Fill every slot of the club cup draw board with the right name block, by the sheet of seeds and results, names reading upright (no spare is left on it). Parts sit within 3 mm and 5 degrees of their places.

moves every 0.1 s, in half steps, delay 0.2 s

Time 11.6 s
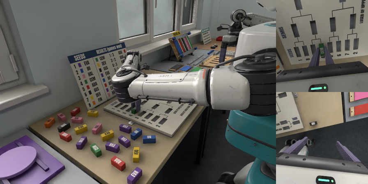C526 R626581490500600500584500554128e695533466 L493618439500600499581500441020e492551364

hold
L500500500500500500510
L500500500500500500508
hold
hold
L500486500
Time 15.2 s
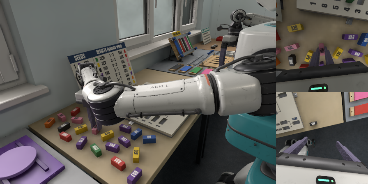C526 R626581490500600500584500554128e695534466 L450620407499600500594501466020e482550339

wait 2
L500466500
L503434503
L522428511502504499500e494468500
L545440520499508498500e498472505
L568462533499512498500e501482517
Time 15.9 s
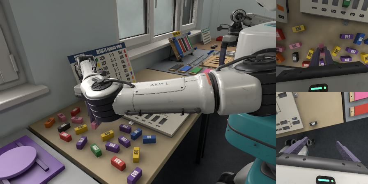C526 R626581490500600500584500554128e695533466 L451611408499600500594501466020e481548339

L585482543499514498500e505498524
L591494547500514500500e508504529
L593496546500514500500
L593500546499514498500
L593504546499514498500
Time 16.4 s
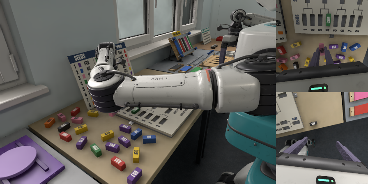C526 R626581490500600500584500554128e695533466 L471603418499600500589501455020e481544343

L591508547500516500500
L587510544500516500500
L573508535501512497500
L552508526502508499500
L528512515
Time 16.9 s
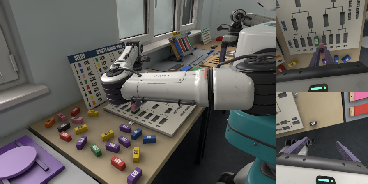C526 R626581490500600500584500554128e695533466 L496605431499600500582500443020e486547356

L511516506
L501512502
hold
hold
hold
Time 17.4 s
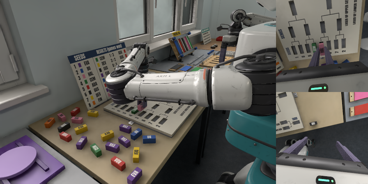C526 R626581490500600500584500554128e695533466 L501608434500600500581501441020e489549360

L498514501e500502500
L497530499499498498500e500506500
L497532499
L498524501
L500520500
L502518499
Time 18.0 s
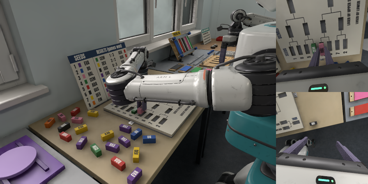C526 R626581490500600500584500554128e695534466 L501613434501600500581500441020e489550359

L500516500
L500516500
hold
hold
hold
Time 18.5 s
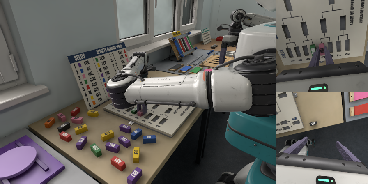C526 R626581490500600500584500554128e695534466 L501618433500600500581500441020e489552359

L500502500500500500510
L500502500500500500508
hold
hold
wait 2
L500486500
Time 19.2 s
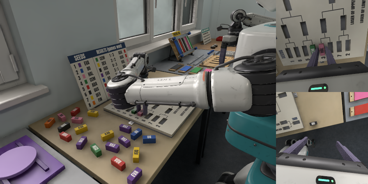C526 R626581490500600500584500554128e695534466 L501618433500600500581500441028e489553359

L500462500
L493446494500488500515
L485444485500468500500
L474458474498446501500
L464476465498424501500
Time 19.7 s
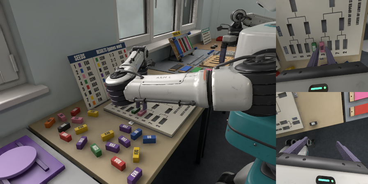C526 R626581490500600500584500554128e695534466 L500610433500600500585500447028e488550359

L459490458500412500500e481496460
L458496457500410500500
L459496458500410500500
L459496458500410500500
L458498457500408500500
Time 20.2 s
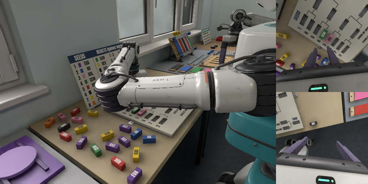C526 R626581490500600500584500554128e695534466 L490605422500600500598500520043e484548349

L458500457500408500500
L458502457500410500500e491502458
L458502457499410498500e492498460
L458504457499410498500e494500459
L459504458500410500500e496502458
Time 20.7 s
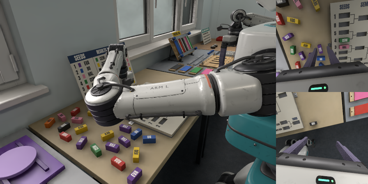C526 R626581490500600500584500554128e695534466 L478604410500600500548500588043e481549337

L459504458500410500500
L458506457500408500500
L462508461498418501500
L472506473498438501500
L482508482500462500500
